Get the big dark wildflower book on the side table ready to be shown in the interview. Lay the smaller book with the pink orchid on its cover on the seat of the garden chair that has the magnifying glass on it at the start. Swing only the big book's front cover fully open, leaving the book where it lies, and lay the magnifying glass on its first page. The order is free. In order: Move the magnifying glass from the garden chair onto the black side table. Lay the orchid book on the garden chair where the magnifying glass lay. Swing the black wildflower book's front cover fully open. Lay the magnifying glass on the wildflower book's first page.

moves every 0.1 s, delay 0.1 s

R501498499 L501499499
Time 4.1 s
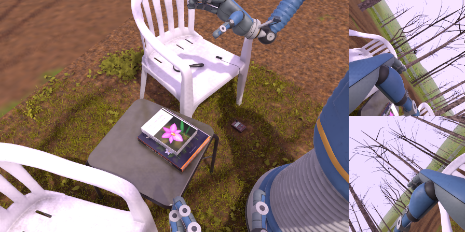C553 R530644491417486446455461580154t526483696i537667699m507668700r478668694e659592533 L524644299488494599599503512154t526517696i537333699m507332700r478331694e621580188

Ri499500500m500497500
Ri496500500m500469498r500484502
Ri493500499m501430477r500434490
Ri491500499m503414440r502406454
Rm503437432r504419417
Rm503473451r504462426
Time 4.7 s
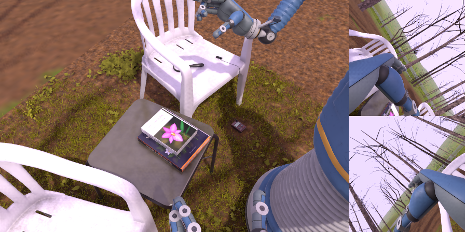C553 R530644491417486446455461580113t526482696i528667697m509576645r480572648e659591533 L524644299488494599599503512154t526517696i537333699m507332700r478331694e621580188

hold
Rm500498490r500500488
Rm500500493
hold
hold
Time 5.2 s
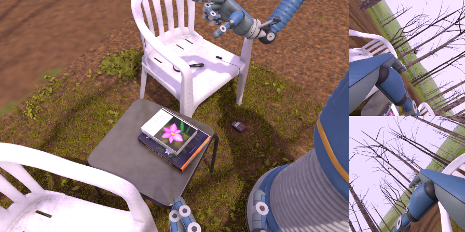C553 R530644491417486446455461580110t526482696i527667697m511570620r481564607e659592533 L524644299488494599599503512154t526517696i537333699m507332700r478331694e621580188

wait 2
R503501510501501498500t500502501i500493502
R504505521502502495500t500510502i500483502
R507515534504504490500t500511502i500482502
R509526540505505487500t500511501i500487500 L502498500
R511536541506507483500t500511500i500489500
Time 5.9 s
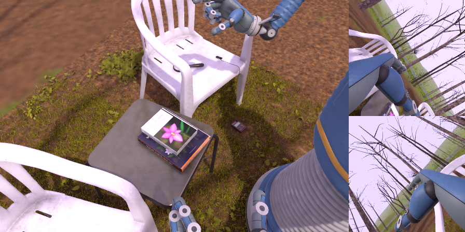C553 R532650502414498449453463580087t527495698i527646700m511570620r481564607e664588532 L524644299488494599599503512154t526517696i537333699m507332700r478331694e621580188

R511542540506509481500t499510500i499488500
R511544536506510479500t500510500i500488500
R510544533506510479500t500510500i500488500
R509543530506510478500t500510500i500488500
R508543528505511478500t500510499i500488495
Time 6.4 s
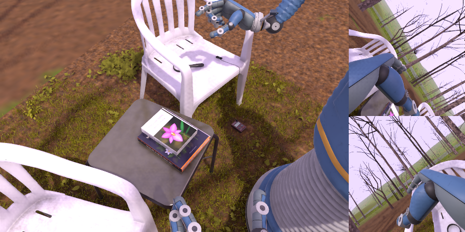C553 R535671518412528461453470583061t526511698i527627700m511570620r481564607e667581532 L524644299488494599599503512154t526517696i537333699m507332700r478331694e621580188

R508542526505511478500t500509500i502488488
R508541525504511478500t500510500i504488480
R507540524504511478500t500511498i503490484
R506540524504511478500t500511495i502490491
R505541523504511478500t501510489i500496498
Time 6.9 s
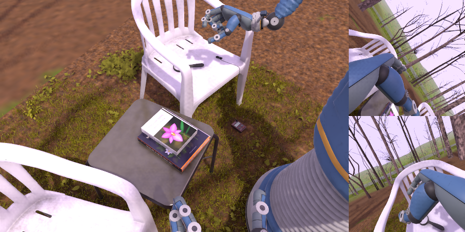C553 R538689529419553474458478588038t527526696i530609679m511570620r481564607e665577532 L524644299488494599599503512154t526517696i537333699m507332700r478331694e621580188

R504542522503512478500t502510483i501494499
R504542522503512478500t502510483i500497500
R503544522502512478500t501510489
R502545523502512478500t501509495i500499500
R501547524502512478500t500498504i501498499
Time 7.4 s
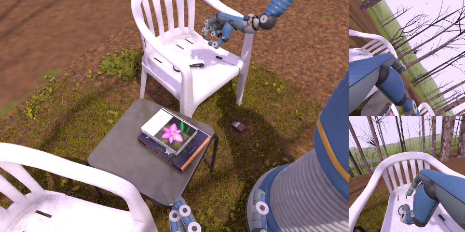C553 R540712541438578489469489594018t529543676i531605678m511570620r481564607e651576534 L524644299488494599599503512154t526517696i537333699m507332700r478331694e621580188

R500550523502512477500t500501502i501492497m500500496r500501496
R498552524502511478500t500501499i500499500m500500501r500501500
R495554523501511478500t501501496i500498499m500499500r500500499
R492555522501511480500t501511494i501494498m500500497r500500497
R488552518501510483500t500503499i500502501m500500501r500500501
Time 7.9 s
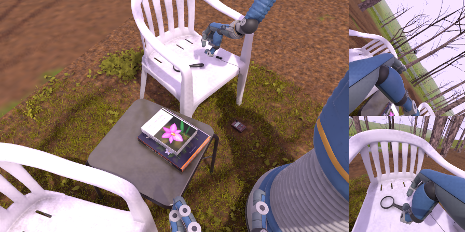C553 R539734551461592496480496598015t530544675i532600677m511570618r481565605e627582532 L524644299488494599599503512154t526517696i537333699m507332700r478331694e621580187

R485546513502508486500i499504502
R483535507
R484525503
R489513500
hold
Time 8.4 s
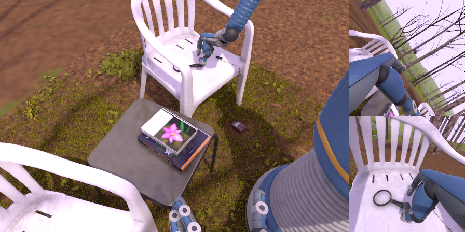C553 R533750555472596499486497599014t529546676i531603678m511570620r481565607e607591526 L524644299488494599599503512154t526517696i537333699m507332700r478331694e621580187

hold
hold
hold
hold
hold
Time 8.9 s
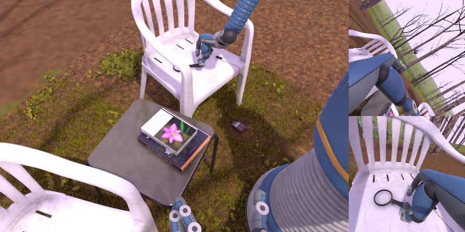C553 R533751555472596500487496599014t529546676i531603678m511570620r481565607e606591526 L524644299488494599599503512154t526517696i537333699m507332700r478331694e621580187

R501497500
R502496500
hold
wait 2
R490500498
R480503497500501500500
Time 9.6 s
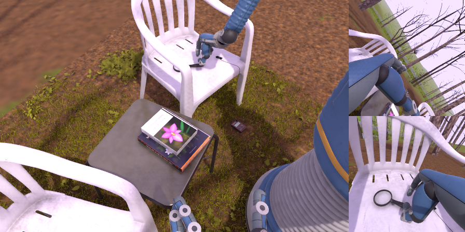C553 R533750555472596500487496599014t529546676i531603678m511570620r481565607e606591526 L524644299488494599599503512154t526517696i537333699m507332700r478331694e621580187

R468508495
R465514495500502500500e464520481
R471519495500502500500e466524480
R481522497501503500500 L501498499
R492520498
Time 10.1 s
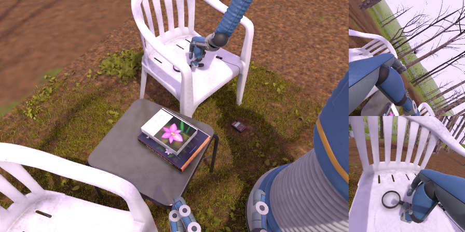C553 R520757553472596499489498599014t529546676i531603678m511570620r481565607e594598519 L524644299488494599599503512154t526517696i537333699m507332700r478331694e621580187

R498517499
R501513499
R502510500
R501506499
hold
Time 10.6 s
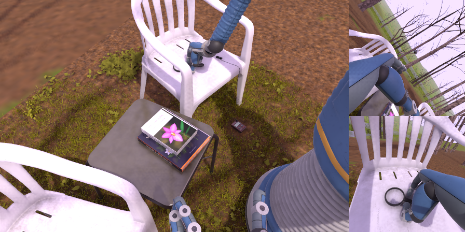C553 R519764553472596500490497599014t529546676i531603678m511570620r481565607e589604515 L524644299488494599599503512154t526517696i537333699m507332700r478331694e621580187

hold
hold
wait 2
Rt500505500i501495500
hold
Rt500505500i501495500
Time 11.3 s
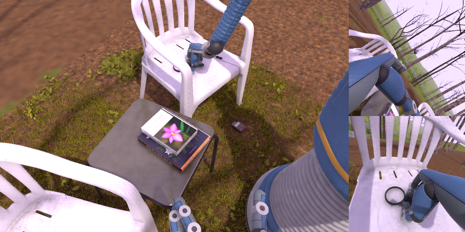C553 R519764553472596501490496599009t530550676i532600679m511570620r481565607e589604515 L524644299488494599599503512154t526517696i537333699m507332700r478331694e621580187

Ri500495500
Ri500495500
Rt500502500i500495500
Rt500503500i501495500
Rt500504500i501495500
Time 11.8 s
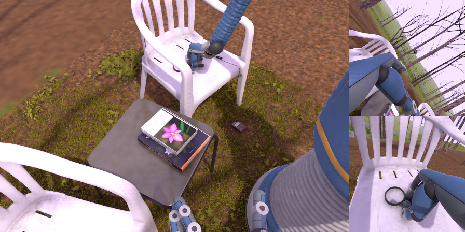C553 R519764553472596501490496599002t530554676i533593679m511570620r481565607e589604515 L524644299488494599599503512154t526517696i537333699m507332700r478331694e621580187

Rt500504500i501495500
Rt500501499i500497498m500500499
Rt501506497i501493496m500500496r500500496
Rt501505497i501494496m500499495r500500495
Rt500504499i500497499m500499495r500500495
Rm500500496r500501497
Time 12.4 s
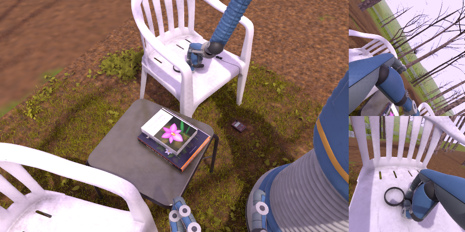C553 R519764553472596501490496599000t530555675i533590678m511569615r481565602e589604515 L524644299488494599599503512154t526517696i537333699m507332700r478331694e621580187

hold
Rt500503499
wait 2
R501494500
R501488500
R501481499
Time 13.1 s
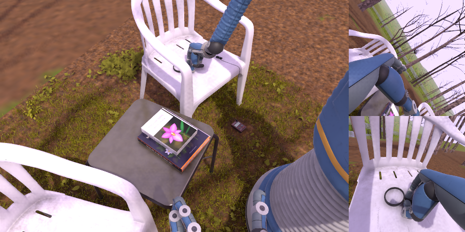C553 R519763553472596501490496599000t530555676i533590678m511570613r481566600e590603516 L524644299488494599599503512154t526517696i537333699m507332700r478331694e621580187

R502475499t501504499i501496499
R505467495
R508459490t501506498i501495498m500501499r500500499
R512449484t500507497i501494497m500501498r500500498
R514442478499499501500
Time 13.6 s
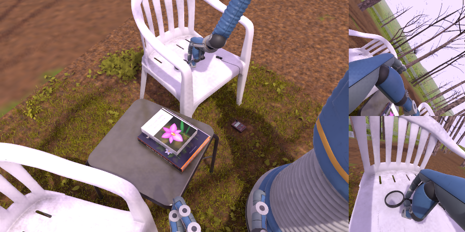C553 R522747550473596502491495599000t530556676i533590679m511571611r481566599e599593523 L524644299488494599599503512154t526517696i537333699m507332700r478331694e621580187

R516439473499497503500t500508497i501492497m500500498r500500498
R516439470498494505500
R516440467498492508500
R514441465498491509500t501509496i502491495m500500498r500501498e564482515
R512442462498490510500e559482511
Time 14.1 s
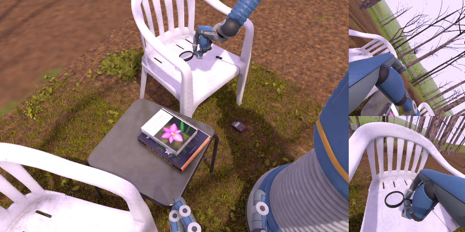C553 R528724538466594500484494599000t530556676i533590680m511570610r481566597e626583532 L524644299488494599599503512154t526517696i537333699m507332700r478331694e621580187

R510443460497489510500t501511495i502489494m500500497r500501498
R507445458497488510500
R505447456497488510500
R502449453497488510500t501513495i502487494m500500498r500500498
R499452450497488510500
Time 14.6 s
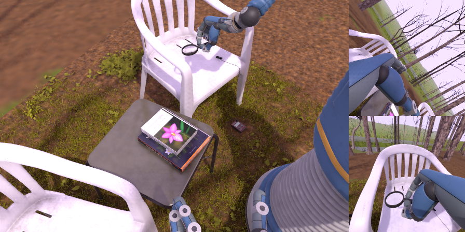C553 R530699517454588491468493594000t530556676i533590680m511571606r481567594e648577534 L524644299488494599599503512154t526517696i537333699m507332700r478331694e621580188

R494454448496487509500t501514495i503486493m500501498
R490458446496487508500
R486462444496486506500t501514493i503485491m500501498r500501498
R481467442497486505500
R475474441498486504500t502515493i503484491m500500498r500501498
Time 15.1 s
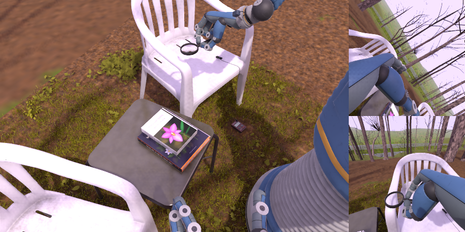C553 R525682494449583478451493587000t530556676i533590680m511572603r481568592e654576534 L524644299488494599599503512154t526517696i537333699m507332700r478331694e621580188

R469481441498486503500
R464490442499486501500
R460497445500486499500
R456507448501487498500t501516493i502483490m500501499r500501499
R453514453502487498500
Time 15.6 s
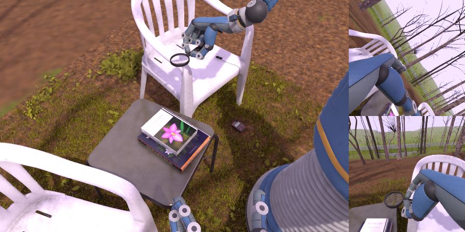C553 R511680472454584470436493577000t530556677i533590680m511572602r481569591e635580534 L524644299488494599599503512154t526517696i537333699m507332700r478331694e621580188

R451522458502487497500
R450527463504487496500
R450533469505488495500
R451537473506489495500
R452541478506489495500
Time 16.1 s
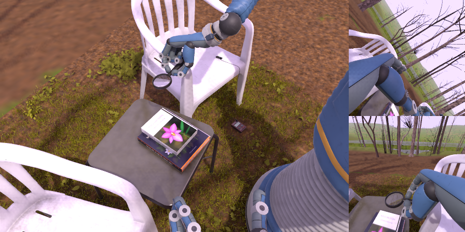C553 R488696454469589466421495561000t530556677i533590680m511573602r481569590e606585526 L524644299488494599599503512154t526517696i537333699m507332700r478331694e621580187

R453544482507490495500e438517470
R454547487508490495500e439518466
R456549490508491496500e443520464
R458551493508491496500e444521460
R459552496508493497500
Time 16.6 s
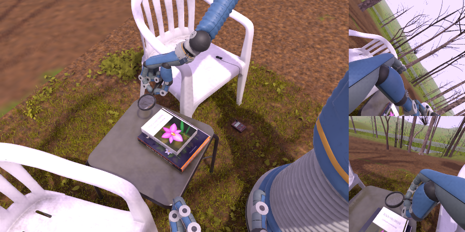C553 R470716449481594471413498548000t530556677i533590680m511573602r481569590e582592513 L524644299488494599599503512154t526517696i537333699m507332700r478331694e621580187

R462554499507494498500
R464556501506496499500
R468554504
R473552506503500502500e473540460
R480546507e482541466
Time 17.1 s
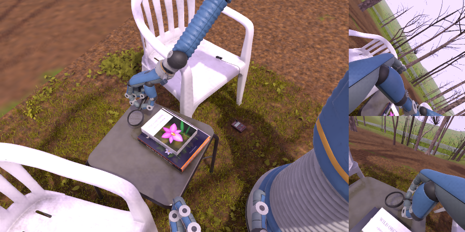C553 R455740449488596475409499541000t530556677i533590680m511573602r481569590e564602495 L524644299488494599599503512154t526517696i537333699m507332700r478331694e621580187

R487540507e488538471
R493530505e492531477
R497522503e495525482
R501516502e498521487
R502512502
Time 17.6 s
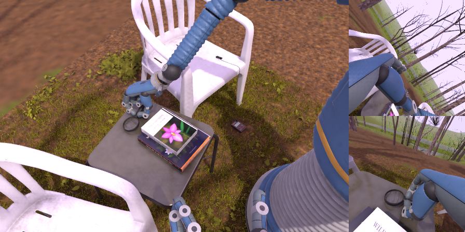C553 R451755450486596476409497542000t529557677i533590680m511573602r481569590e561613487 L524644299488494599599503512154t526517696i537333699m507332700r478331694e621580187

R502507502
hold
hold
hold
R501502501t501508497i501492496
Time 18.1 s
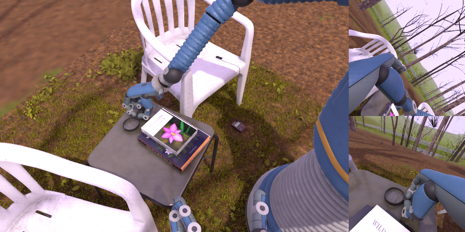C553 R451756450485596476409496542000t529556677i533589680m511573602r481569590e562616486 L524644299488494599599503512154t526517696i537333699m507332700r478331694e621580187

R501504501t500501500i500499500
Rt500498500i500502500
Rt500497499i500503500
R502500501t500496500i499505500
R502498501t500492500i499510500m500499504r500498504
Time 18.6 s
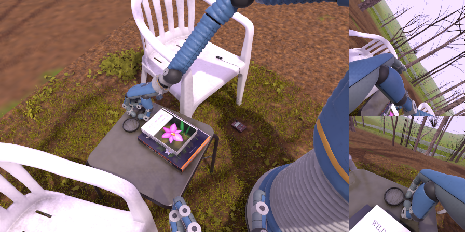C553 R451757450485596476409496542005t529552677i532593679m511572602r481569590e561616485 L524644299488494599599503512154t526517696i537333699m507332700r478331694e621580187

R501494500t500485500i497519499m500499509r500498508
R501491500t500486500i498517499m500500509r500498508
R501487500t500492500i499510499m500500510r500499509
R501483500m500499508r500498507
R501479500m500498507r500498506
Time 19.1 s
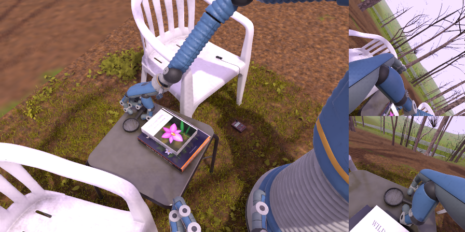C553 R450754451485596477410496543027t529538677i530611678m511571615r481566602e562614487 L524644299488494599599503512154t526517696i537333699m507332700r478331694e621580187

R502477499m500499504r500499504
R503472499499502500500
R504467497496504500500t500501499m500500501r500500501
R507461494493508501500e509484517
R510457491489511502500e514487521
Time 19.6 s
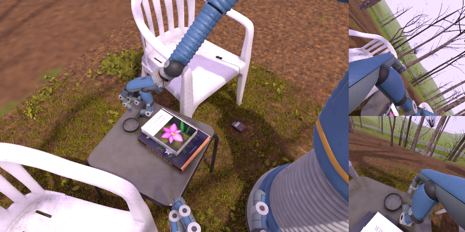C553 R452740449482595473413497548025t529539676i530611678m511570619r481565606e564606493 L524644299488494599599503512154t526517696i537333699m507332700r478331694e621580187

R514457486486514503500
R516460483484515503500
R518464480484515503500
R519468478483515503500
R520471476483515503500
